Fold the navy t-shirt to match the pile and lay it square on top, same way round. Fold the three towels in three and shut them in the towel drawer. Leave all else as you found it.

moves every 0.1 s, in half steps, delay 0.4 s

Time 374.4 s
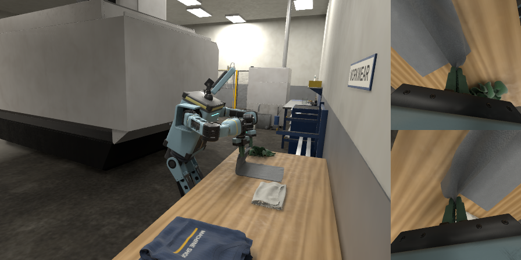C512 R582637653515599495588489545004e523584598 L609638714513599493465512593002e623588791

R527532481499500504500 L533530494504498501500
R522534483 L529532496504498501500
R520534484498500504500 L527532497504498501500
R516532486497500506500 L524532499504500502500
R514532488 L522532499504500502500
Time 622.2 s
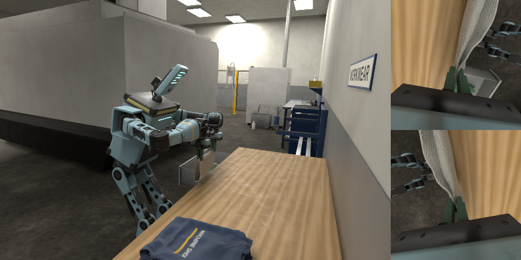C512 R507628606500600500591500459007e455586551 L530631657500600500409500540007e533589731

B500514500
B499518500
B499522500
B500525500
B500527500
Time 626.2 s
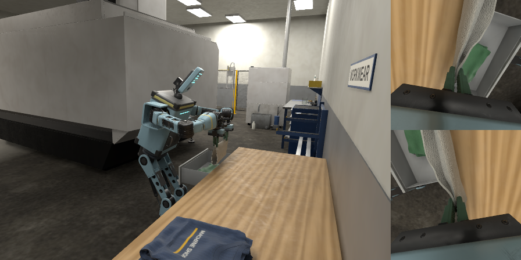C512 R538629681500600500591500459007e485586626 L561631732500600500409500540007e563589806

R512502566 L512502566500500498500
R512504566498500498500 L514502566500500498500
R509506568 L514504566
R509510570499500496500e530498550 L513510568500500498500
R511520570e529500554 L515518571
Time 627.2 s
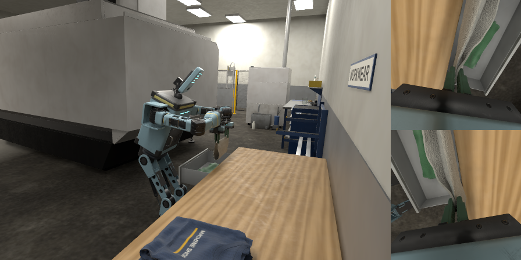C512 R544631718503600498592496460007e505587652 L568634768503600499408503540007e553589843

R500544512501500496500 L504544515500498498500
R499544508 L503544508
R499546506498500498500 L501544506499500496500
R499546506 L501548506
R499548504 L501548506
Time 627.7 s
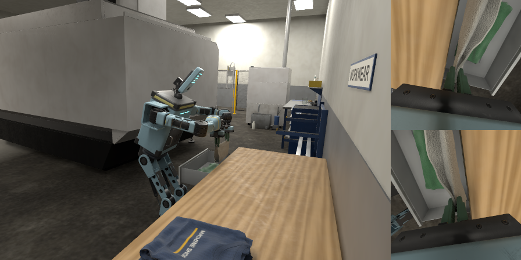C512 R546643732505600497592494460007e509593665 L571646782505600498408505540007e546590855

R500550502 L502548502
R500546500498498498500 L502546500500500498500
R500528500 L502530500
R500510500500500498500
L500500502
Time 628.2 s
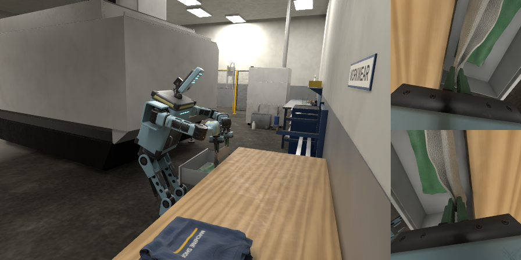C512 R546656734506600497591493460007e508600667 L571659784507600497408507539007e544594857

hold
hold
hold
hold
hold
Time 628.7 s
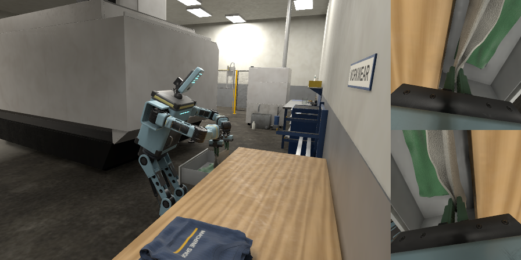C512 R546663734507600497592492461007e507604667 L571665784507600497408508540007e543597856

hold
hold
hold
hold
hold
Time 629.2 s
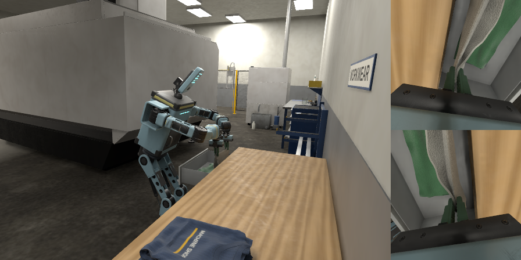C512 R546663734507600497592492461007e507604667 L571665784507600497408508539007e543597856

hold
hold
hold
hold
hold
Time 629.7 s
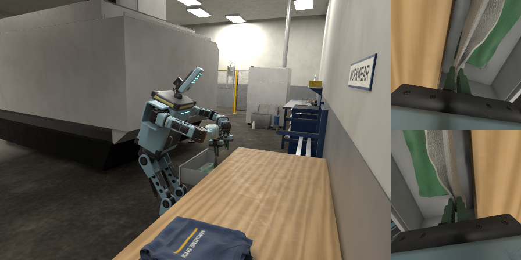C512 R546663734507600497592492461007e507604667 L571665784507600497408508539007e543597856

hold
hold
R500512500 L502512498
R498524500 L504524497
R496530499 L504530497
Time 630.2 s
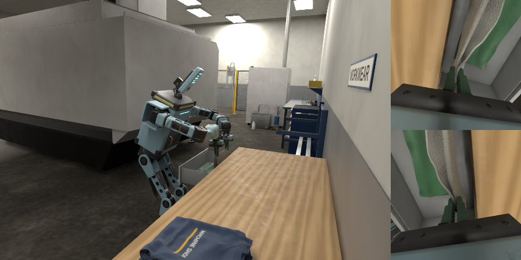C512 R546663734507600497592492461007e507604667 L571665784507600497408508539007e543597856

R496526501e498506502 L504528499
R494526501 L502526500
R492524501 L500524500
R490524503 L494524503
R485522504498500498500 L487522506
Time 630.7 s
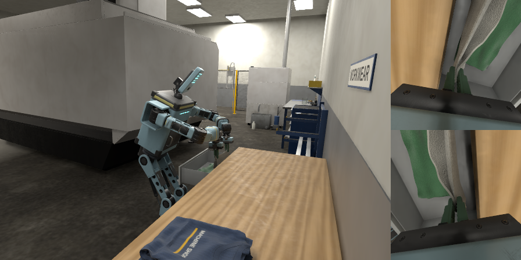C512 R545668734507600497592492461007e506606668 L572670783507600497408508539007e544598855

R479520507 L479520509498500498500
R475518509498500498500 L474518511e490496515
R475518509498500498500 L472518513499500496500
R477516509499500496500 L474518511
R477514509499500496500 L474518513499500496500
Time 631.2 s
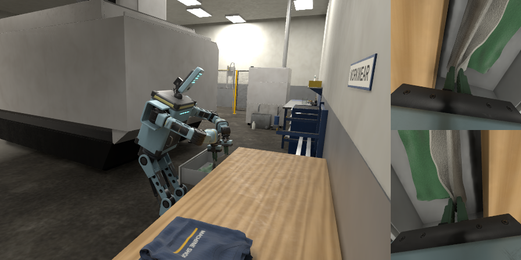C512 R543674735508600497591491461007e505609668 L570677784507600497409508540007e543601855

R475516509497500496500 L474516513499500496500
R474518511497500496500 L474516513499500496500
R476516511499500496500 L476518513499500494500
R477516509499500496500 L474520511499500494500
R475518509497500496500 L474518511499500496500
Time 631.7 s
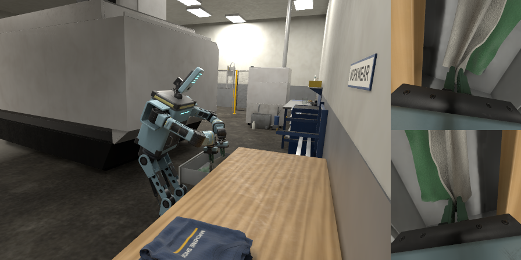C512 R536679738511599496591488461007e504612669 L562681787510599495409511539007e540601859

R475520509497500494500 L474518513499500496500
R477520509497500494500 L476520513499500494500
R477520509497500496500e497508510 L474522511497500494500
R477518509499500496500e499506510 L477520509
R487510506 L487512506
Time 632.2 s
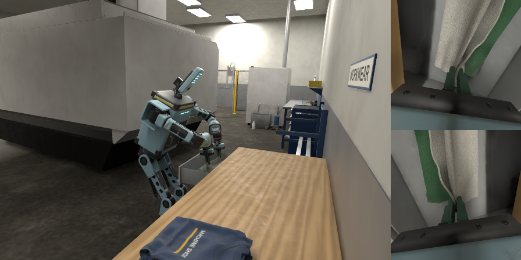C512 R529684741515599494591484461007e502616671 L555686790514599494409516539007e536602862

L496504503500500498500
hold
hold
hold
hold
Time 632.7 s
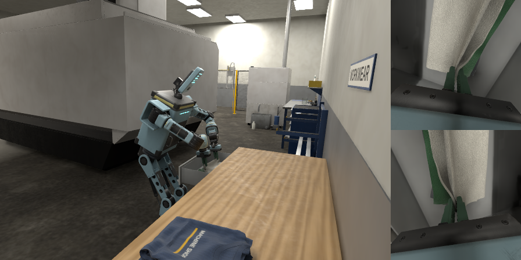C512 R524688743518598493590480461007e501618673 L549690792518598492410519539007e533603865

R490510503496500498500 L491510505498500498500
R479520507497500496500 L481522510499500496500
R477524509497500494500 L476524511499500494500
R479522507497500494500 L481522508499500494500
R483520506 L485520508499500496500
R485518506499500496500 L487518506499500496500
R487516504499500496500 L489516507499498496500
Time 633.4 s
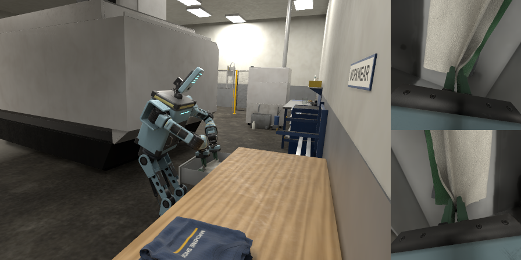C512 R522690744520598491590479461007e501620674 L547693793519598491410521539007e531603865

R490512503499500496500 L489514505499500496500
R496508501 L494508503
L498504502
hold
hold
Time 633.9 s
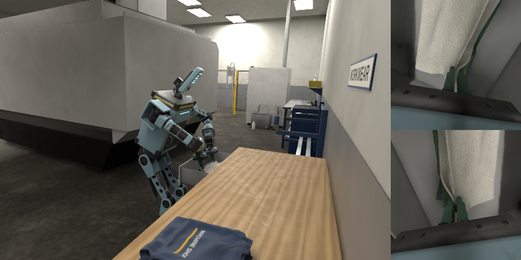C512 R518696746524597490589474462007e499624677 L543698795523597490411526538007e529606866

R498500500500500500510 L500500500500500500503
R498500500500500500514 L500500500500500500514
R498498500 L500500502
R498498502500500500511 L498498502500500502511
R498498502 L496498501
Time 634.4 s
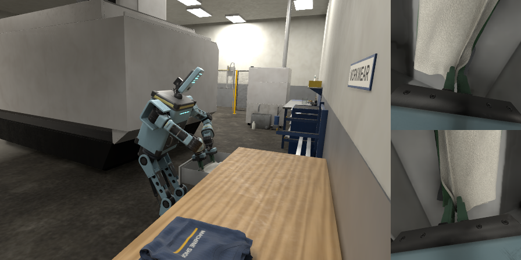C512 R517697746524596490589473462007e499624678 L542699796524596489412527538008e529606866

R498498502500500502512 L496496499502500500512
R496494503501500504500 L494496501502500502500
R494492503501500504512 L492494503501500504511
R494490501501500504500 L491490505501500504500
R496486501501500504500 L492486503501500504503
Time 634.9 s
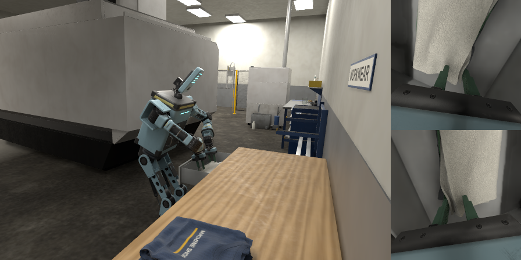C512 R516696746524596490589474462039e499624677 L542699796524597489411526538039e528606867

R498482502501500504500 L494482503503500506500
R498478502503500504506 L496478503503500506503
R500474500503500506500 L498472502501500504500
R502470498 L498468500501500504500
R506464499501500504500 L502464498501500504500
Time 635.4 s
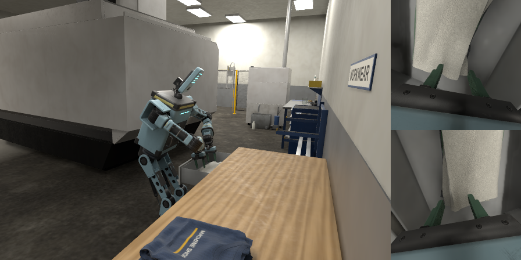C512 R515693747520598491590478462056e499624677 L539696797520598491410522539058e528604868

R511458495 L508460497
R519452492e515470490 L513452496502500502500
R521452491500500502500e515468490 L517450494502500502500
R515470494 L511470495
L504492499
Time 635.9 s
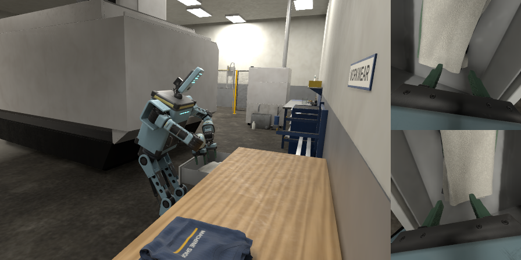C512 R516685747516599493591483461062e500621675 L539687797516598493410518539061e528600869

R500500500
hold
R502496496 L503496504500500500497
R512482483 L520484533499500496500
R522466467 L534472565497500492500
R526462457 L534468579495500489500
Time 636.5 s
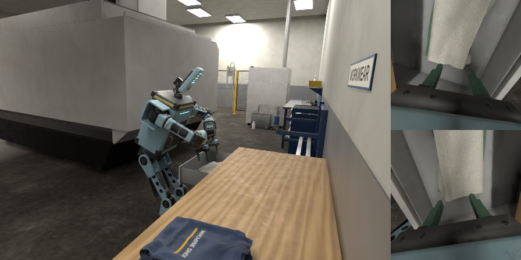C512 R519677745515599493591484461062e503615673 L542679796515599494409516539061e529596870

R524462453500502498500 L527470576495500489495
R521464450 L515478569495500489500
R519464448498500498500 L506484561496500487500
R515466443 L495492556494500485500e445452521
R512466439 L485496555492500481495e441454519
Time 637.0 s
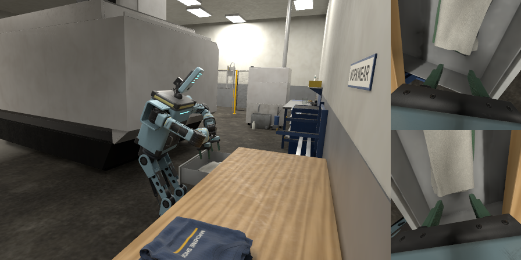C512 R524670738515599494591483461062e503611667 L549673809521597491411523538053e521585878

R507468432 L473496557491500479500
R504470434498500498500 L465496554492502481500
R501482458 L476498531495500489500e469470504
Le504482497
Re502494500 L502502502500500500500e521484493
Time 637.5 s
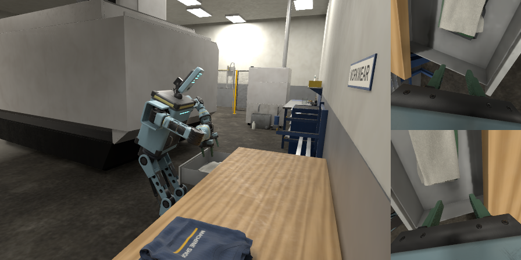C512 R528660722517598493590482461062e501604653 L548670825535592485415538536048e506570884

L502500500e523486491
Le523486491
L500500498e523488491
Le523486491
L500502500498500500500e524488489
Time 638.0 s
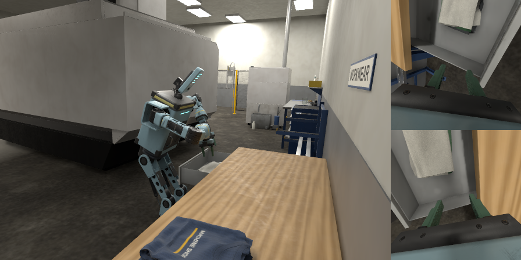C512 R528657715518598492590480461062e498601645 L544669831541589482418545535048e500562885

L500500500e522488489
Le522488489
L500500500500500498500e522490489
Le524490487
Le524488487
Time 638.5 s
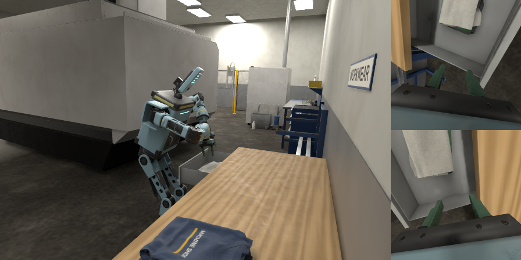C512 R528657715518598492590480461062e498600645 L543670831541589482418545535048e507558882

Le524486487
Le526488485
R500500500 L500500500e526488483
Le526488483
L500500498498498500500e529488481
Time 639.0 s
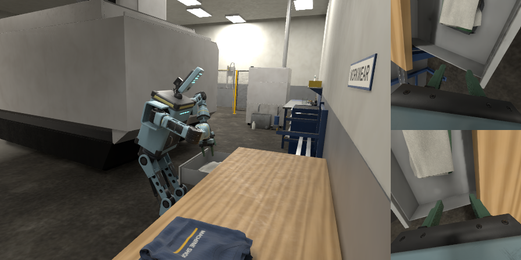C512 R528657715518598492590480461062e498600645 L544670831541589482418545536048e513555879

Le529488480
L500500500e529490478
L500498500e531488476
Le532490474
Le534492472
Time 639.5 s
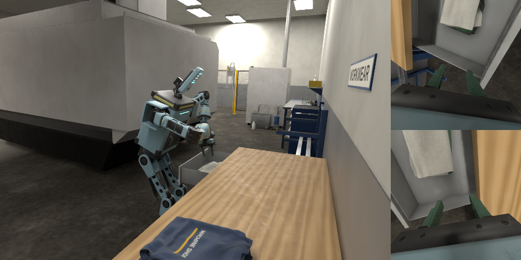C512 R528657715518598492590480461062e498600645 L544670831541589482418545535048e520552874

R499496490 L493500507499500496497e522494483
R501486462 L474498527495500489500e491504509
R497480441 L455500539492500483500
R496476437 L443500537492502483500
R494480439 L436504530494502485500
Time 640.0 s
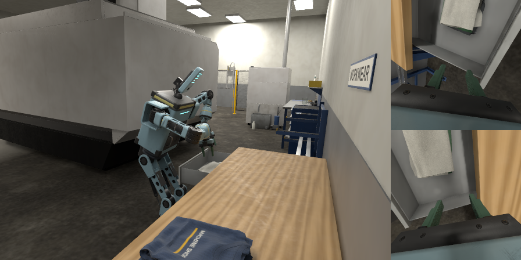C512 R528657715518598492590480461062e498600645 L544669831542589482418545535048e529549867

R495484441 L433508522494500485500
R495486445 L432510513494500487500
R492488449 L435510506494500487500
R490490454 L440514496496498487500
R489492458 L448522483496498485500
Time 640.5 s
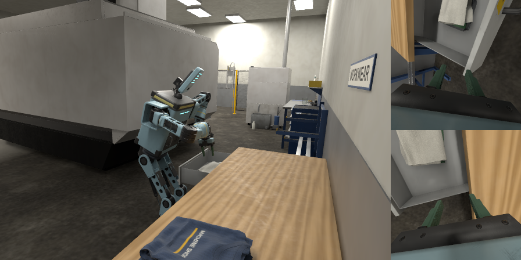C512 R527652699518598493590480461062e490596633 L530670840553581477425558532045e524554873

R491494463 L451530474494500485500
R492496467 L450536463494500485500
R492496471 L449542457496500485500
R493496475 L450544453496500485500
R495498479 L454542448494498487500
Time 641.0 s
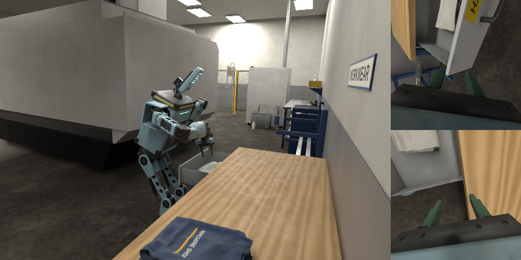C512 R525649686518598493590480461062e480593623 L514674839564572473434569528045e517571880

R496500485e489490491 L458542438494498487500
R495500489 L460542432496500487500e431588485
R495500491 L463542429497500490500
R497500494 L465538429497500490500
R497502496 L472532438495502489500
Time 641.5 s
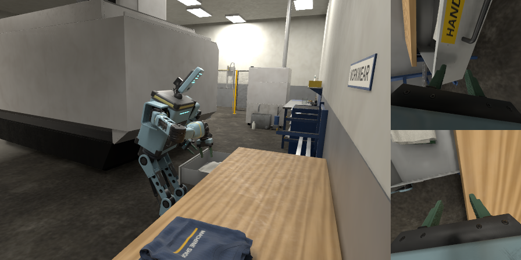C512 R523648679518598492590480461062e473591618 L500685826573561469444579524045e502598883

L480524453497502492500
R500500498 L488518466499500496500
L495512475
L500508484
L501506490
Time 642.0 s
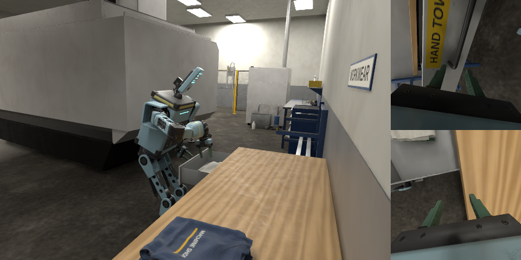C512 R522648678518598492590480461062e471590617 L491695808579551466454586521045e484620876

L501504494
hold
hold
hold
hold
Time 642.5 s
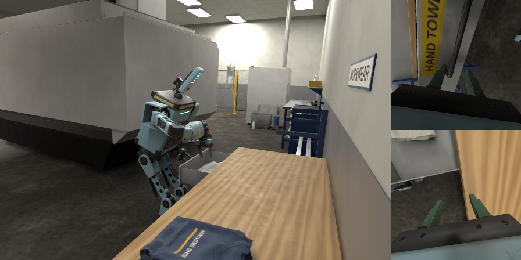C512 R522648677518598492590480461062e470590617 L490698803580550466455587521045e480626873

L500500502
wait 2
L507504495
L515508490
L522510487
L522510487
L520512486
L518512486
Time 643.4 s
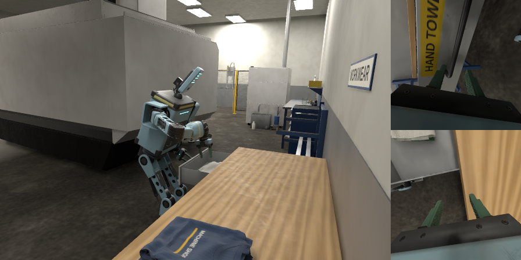C512 R522648677518598492590480461062e470590617 L491699802580550466454587521045e480626872

L511506491
hold
hold
L502498500500500500487
L502496500500500500474
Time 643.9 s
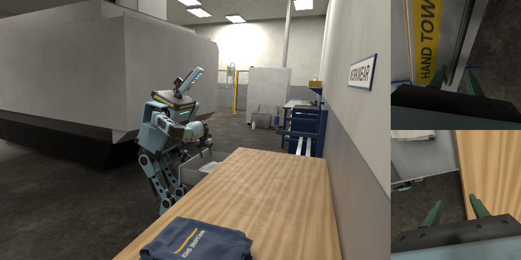C512 R522648677518598492590480461062e470590617 L496702799580550466454587521045e482628871

L502496500
L500496500
L500500500500500500490
L500500500
hold
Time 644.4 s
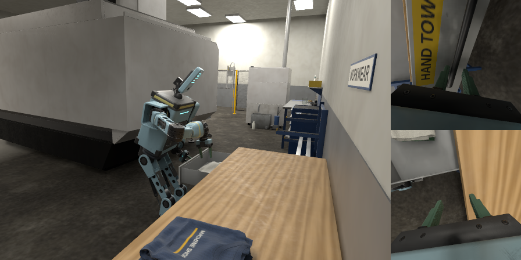C512 R522648677518598492590480461062e470590617 L497701798580550466455587521023e482628871

hold
L498506502500500502493
L498506502500500502493
L498506502500500502493
hold
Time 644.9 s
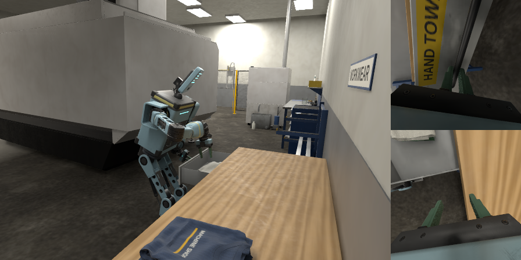C512 R522648677518598492590480461062e470590617 L497700798580549466456587521014e482628871

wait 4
L502506498
L508504497
L515504494
L524504489
L534504486
L539504483
L545504480e525508493
L553504477
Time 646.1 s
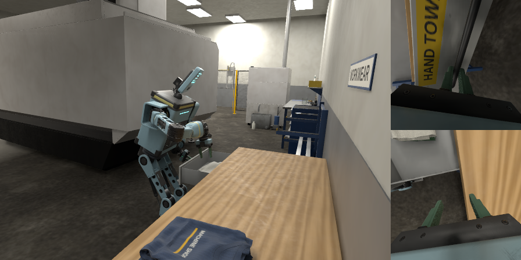C512 R522648677518598492590480461062e470590617 L498700798580549466455587521013e482628871

L562504474
L568504470
L575502469
L577502468
L579502468
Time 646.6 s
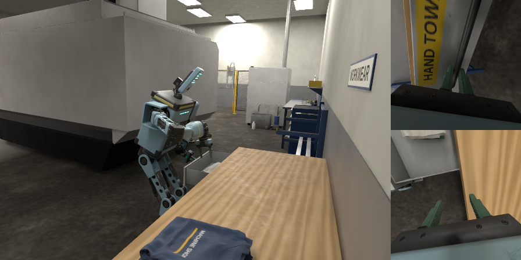C512 R522648677518598492590480461062e470590617 L509700793580550466455587521013e487629870

L581502468
L581502468e537512481
L579502468e537512479
L577500469e533510478
L572500473500498502500
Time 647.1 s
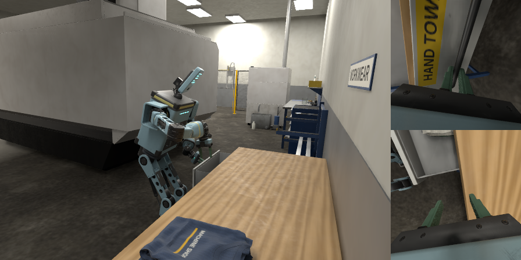C512 R522648677518598492590480461062e470590617 L527701784580550466455587521013e493632866

L568500474
L561500478
L553500483
L546500486
L542500487
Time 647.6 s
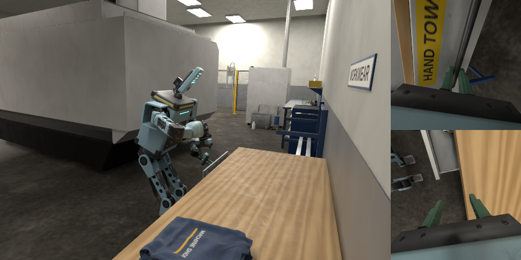C512 R522648677518598492590480461062e470590617 L545701775579550466454586521013e502635861

L537498491
L533498492
L531498492
L529498494
L527498495
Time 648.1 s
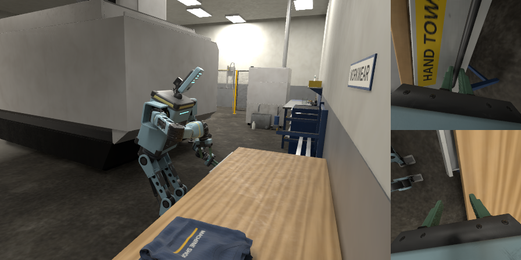C512 R522648677518598492590480461062e470590617 L556701770579551466454586521013e506637856

L525498497
L523498497
hold
hold
hold
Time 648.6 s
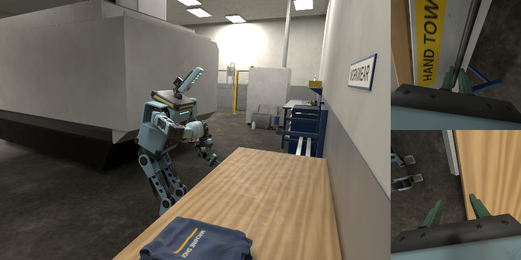C512 R522648677518598492590480461062e470590617 L561701768579551466454586521013e508638854

L516498500
L521498497
L523498495
L521498497
L516498498
Le510498497
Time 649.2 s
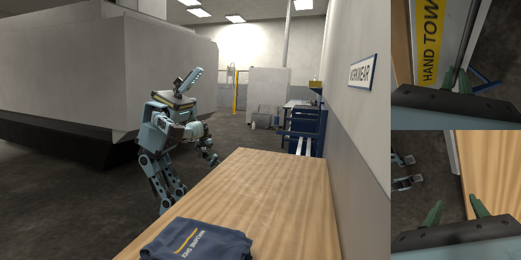C512 R522648677518598492590480461062e470590617 L563701767579551466454586521013e509639853

L514498498
hold
hold
L512498500498500498510
hold
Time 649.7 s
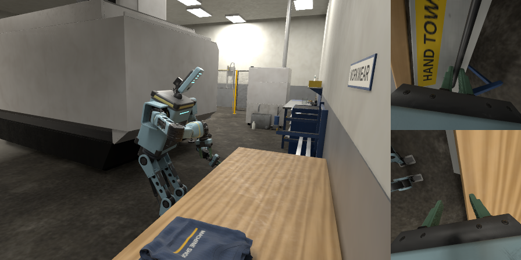C512 R522648677518598492590480461062e470590617 L565701766579551466454586521013e511639852

L502502498500498500509
L496500499
L494500501500500500516
L494500501
L487498504500500502505
